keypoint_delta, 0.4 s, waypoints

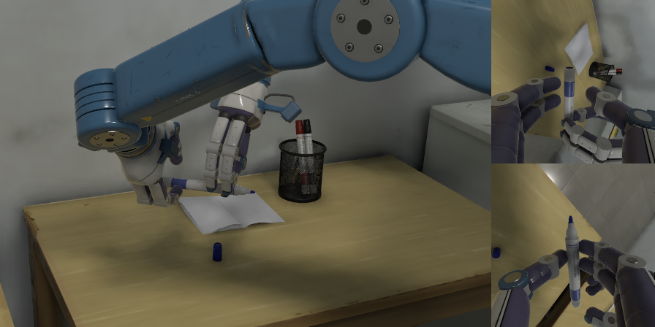R -15 408 975, -21 86 -47, -26 -51 -82, 10, tips 0 -14 146, 12 13 147, -12 13 147. L -87 393 970, 23 61 76, 16 -79 59, 28, tips 0 23 146, 12 -22 146, -12 -22 146. Camera 1330, 1 36 93, 100 -4 0

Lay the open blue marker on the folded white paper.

R509511541497500505498512521t500509497i500493498m500493498 L490459457499499500500500500t500500500i500500500m500500500
